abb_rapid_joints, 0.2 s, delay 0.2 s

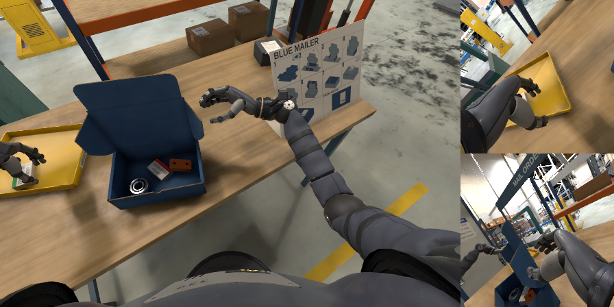R joints 27 13 -20 82 107 -60 -11, 533 18 1017, -38 91 -19, 83 42 36, 45, tips 15 17 124, 21 77 125, 4 77 125, -12 77 121, -27 80 109. L joints -11 49 28 108 48 -78 12, 436 520 924, -4 -4 -100, -96 -26 5, 53, tips 15 -13 125, 24 -81 126, 6 -80 126, -10 -40 66, -22 -39 59. Torso joints 730. Base. Head -5 57. Camera 120 -6 1428, 54 -5 -84, -9 -100 0
T_ROB_R: MoveAbsJ [26.9,12.8,-20.2,81.7,107.4,-60.4,-10.7], vmax, fine, tool0;
T_ROB_R: g_MoveTo 44.8;
T_ROB_R: Set_thumb [14.8,17.0,124.1];
T_ROB_R: Set_index [21.0,76.6,125.3];
T_ROB_R: Set_middle [3.9,77.0,125.1];
T_ROB_R: Set_ring [-12.1,77.2,121.2];
T_ROB_R: Set_little [-27.4,79.6,108.7];
T_ROB_L: MoveAbsJ [-10.7,49.0,27.5,107.8,47.5,-77.8,11.7], vmax, fine, tool0;
T_ROB_L: g_MoveTo 52.9;
T_ROB_L: Set_thumb [14.7,-12.8,124.5];
T_ROB_L: Set_index [23.9,-81.0,125.7];
T_ROB_L: Set_middle [5.8,-80.3,125.8];
T_ROB_L: Set_ring [-9.8,-40.3,65.7];
T_ROB_L: Set_little [-21.7,-38.8,59.3];
Set_torso [730.0];
Set_base [0.0,0.0,0.0];
Set_head [-5.0,57.1];

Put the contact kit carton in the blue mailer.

T_ROB_R: MoveAbsJ [26.9,12.7,-20.2,81.6,107.5,-60.5,-10.8], vmax, fine, tool0;
T_ROB_R: g_MoveTo 44.7;
T_ROB_R: Set_thumb [14.9,17.0,124.1];
T_ROB_R: Set_index [20.8,77.4,124.9];
T_ROB_R: Set_middle [3.9,76.8,125.1];
T_ROB_R: Set_ring [-12.1,77.3,121.3];
T_ROB_R: Set_little [-27.4,79.7,108.7];
T_ROB_L: MoveAbsJ [-1.2,54.1,23.9,87.0,50.9,-69.7,0.7], vmax, fine, tool0;
T_ROB_L: g_MoveTo 53.1;
T_ROB_L: Set_thumb [14.6,-12.3,124.6];
T_ROB_L: Set_index [23.9,-80.8,125.7];
T_ROB_L: Set_middle [5.8,-80.2,125.8];
T_ROB_L: Set_ring [-9.7,-40.5,66.1];
T_ROB_L: Set_little [-21.5,-38.8,59.2];
